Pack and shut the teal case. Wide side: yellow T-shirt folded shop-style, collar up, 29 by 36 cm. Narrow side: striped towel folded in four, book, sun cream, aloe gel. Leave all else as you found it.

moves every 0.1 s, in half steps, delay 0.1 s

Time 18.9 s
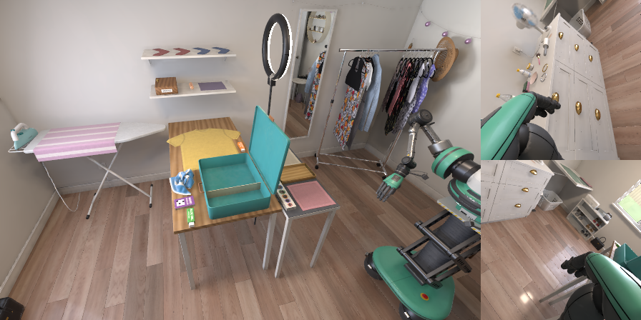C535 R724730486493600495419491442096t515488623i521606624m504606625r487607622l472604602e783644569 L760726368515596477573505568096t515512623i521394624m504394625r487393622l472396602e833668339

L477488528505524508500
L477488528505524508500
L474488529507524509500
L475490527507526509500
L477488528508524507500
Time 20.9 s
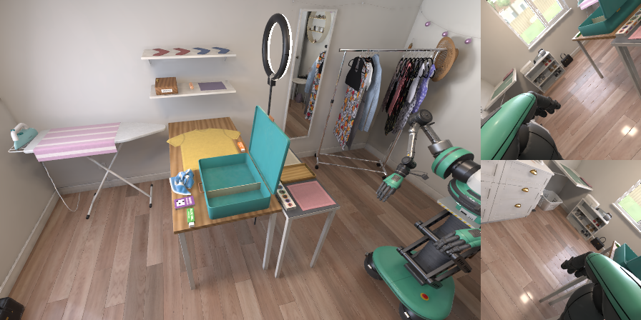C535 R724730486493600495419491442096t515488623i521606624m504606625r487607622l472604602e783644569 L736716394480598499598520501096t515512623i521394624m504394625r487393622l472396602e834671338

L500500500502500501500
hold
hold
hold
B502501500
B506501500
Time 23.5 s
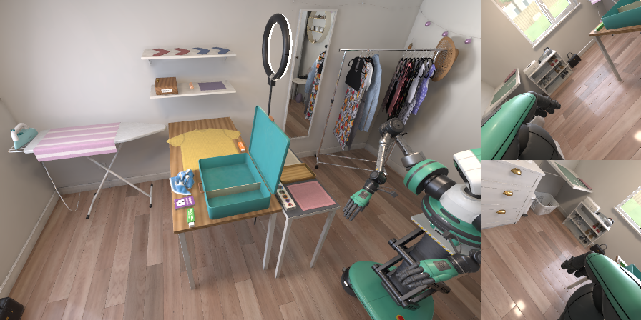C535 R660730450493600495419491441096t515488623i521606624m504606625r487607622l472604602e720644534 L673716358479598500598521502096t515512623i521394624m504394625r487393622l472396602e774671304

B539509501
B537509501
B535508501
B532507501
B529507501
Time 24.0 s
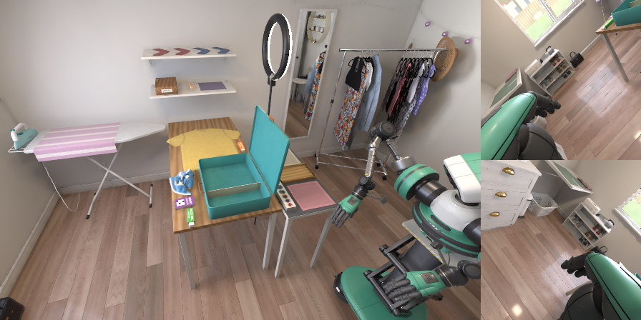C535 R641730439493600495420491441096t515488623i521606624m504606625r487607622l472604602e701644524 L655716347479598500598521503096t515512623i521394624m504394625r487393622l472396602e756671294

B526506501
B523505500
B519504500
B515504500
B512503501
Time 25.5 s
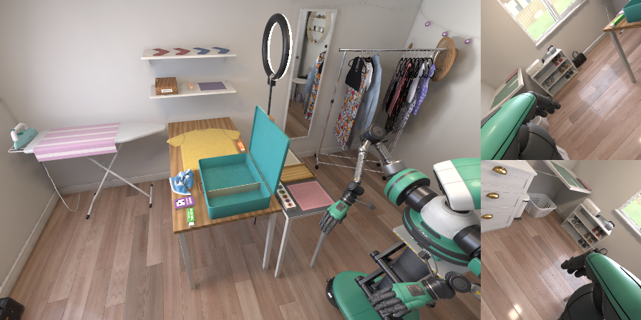C535 R624730430493600495420491441096t515488623i521606624m504606625r487607622l472604602e683644514 L638716338479598500598521503096t515512623i521394624m504394625r487393622l472396602e738671284

B512501499
B513501499
B515502499
B517502499
B518502499
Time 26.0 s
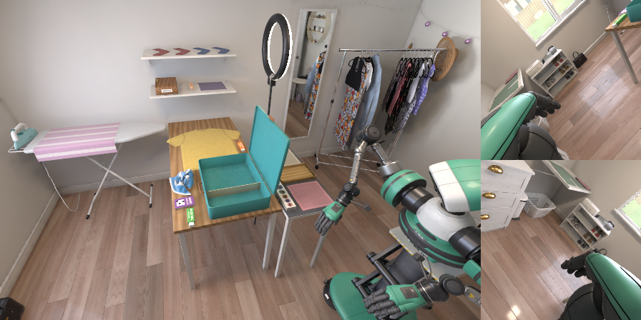C535 R618730428493600495420491441096t515488623i521606624m504606625r487607622l472604602e677644511 L631716336479598500598521502096t515512623i521394624m504394625r487393622l472396602e731671281

B519502499
B520502498
B522502498
B523502498
B525502498
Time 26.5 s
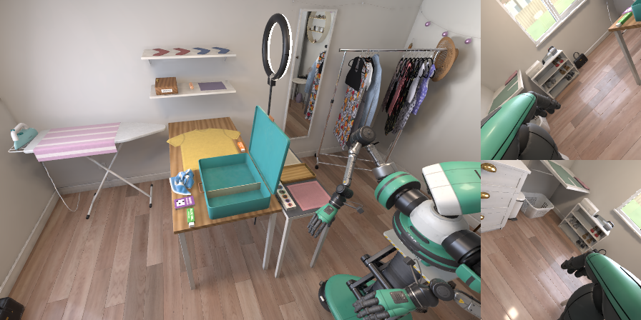C535 R607730425493600495419491442096t515488623i521606624m504606625r487607622l472604602e667644508 L620716332479598500598521502096t515512623i521394624m504394625r487393622l472396602e720671277

B526503498
B527503498
B528503498
B529503498
B530503498
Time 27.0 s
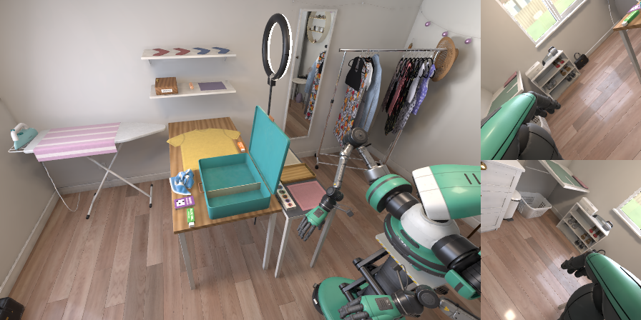C535 R594730420493600495419491442096t515488623i521606624m504606625r487607622l472604602e655644503 L606716328479598500598521501096t515512623i521394624m504394625r487393622l472396602e706671272

B532503498
B533503498
B534504497
B535504497
B536504497
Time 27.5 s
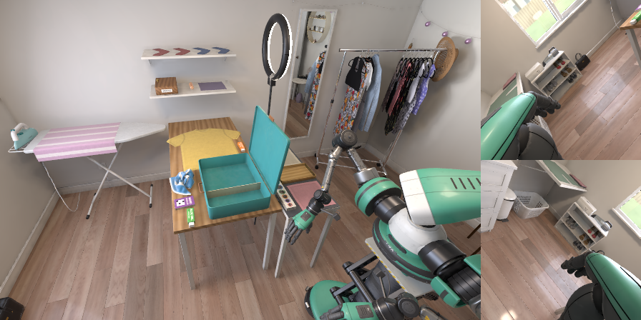C535 R577730415493600495418491443096t515488623i521606624m504606625r487607622l472604602e639644497 L588716322479598500598521500096t515512623i521394624m504394625r487393622l472396602e688671266

B536504498
B537504497
B539504497
B540504497
B540504497
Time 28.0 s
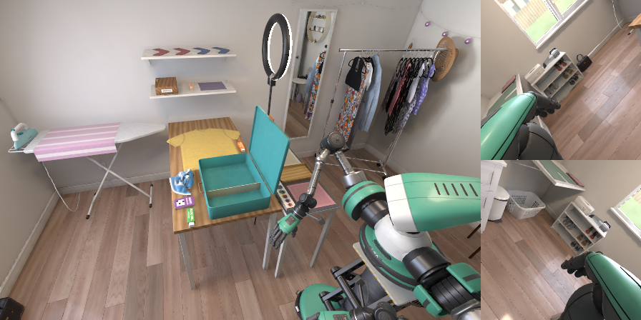C535 R558730409493600495418491444096t515488623i521606624m504606625r487607622l472604602e621644490 L568716316479598500598521499096t515512623i521394624m504394625r487393622l472396602e668671258

B541504497
B542504497
B542504497
B543504497
B544505497
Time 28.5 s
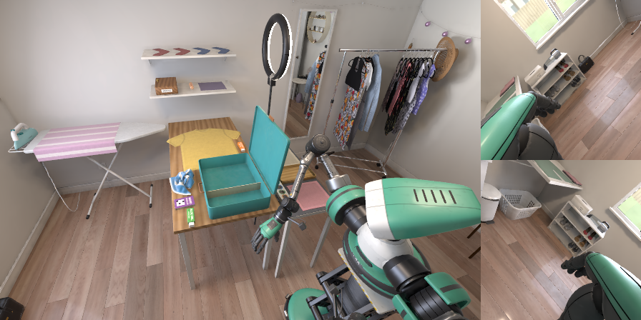C535 R536730402493600495417491445096t515488623i521606624m504606625r487607622l472604602e601644483 L545716310479598501598521498096t515512623i521394624m504394625r487393622l472396602e645671251

B544505497
B544504496
B545504496
B546505497
B546505497
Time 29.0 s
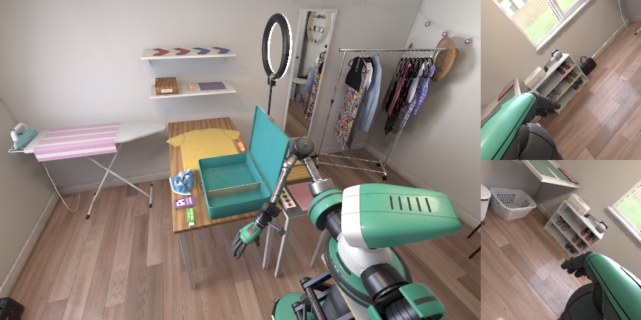C535 R514730396493600495416491446096t515488623i521606624m504606625r487607622l472604602e579644476 L521716303479598501598521497096t515512623i521394624m504394625r487393622l472396602e620671243

B546504497
B546505496
B546505496
B547505496
B547504497
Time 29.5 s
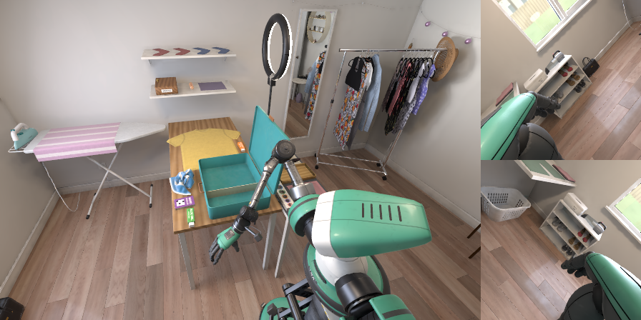C535 R490730389493600496416491447096t515488623i521606624m504606625r487607622l472604602e556644468 L496716296479598501598521495096t515512623i521394624m504394625r487393622l472396602e594671235

B547505497
B547505497
B547505496
B547504496
B546505497
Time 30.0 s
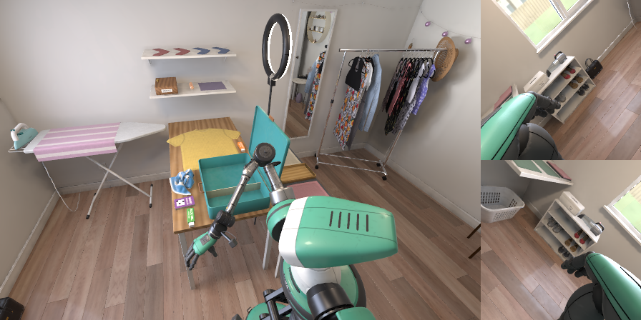C535 R465730383493600496415491448096t515488623i521606624m504606625r487607622l472604602e533644461 L470716290479598501598521494096t515512623i521394624m504394625r487393622l472396602e567671227

B546505497
B546505496
B546504496
B546504497
B546505497
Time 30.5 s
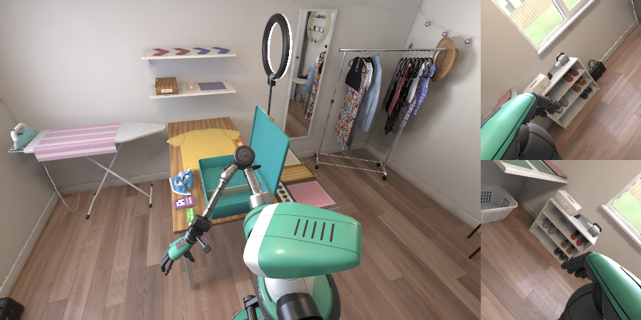C535 R441730377492600496414491449096t515488623i521606624m504606625r487607622l472604602e510644454 L445716284479598502598521493096t515512623i521394624m504394625r487393622l472396602e541671220

B545505497
B544505497
B544504497
B544504496
B543504496
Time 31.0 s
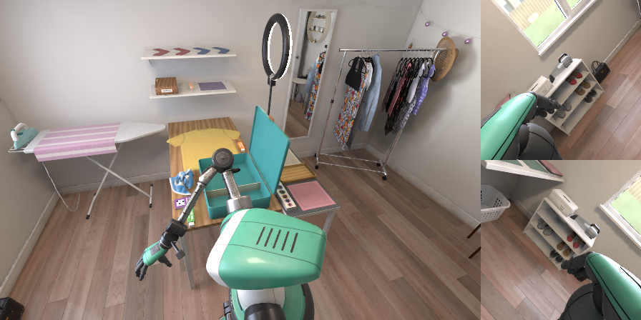C535 R418730371492600496414491450096t515488623i521606624m504606625r487607622l472604602e487644448 L421716278479598502597521492096t515512623i521394624m504394625r487393622l472396602e516671213

B542505497
B541504497
B541504497
B540504497
B539504497
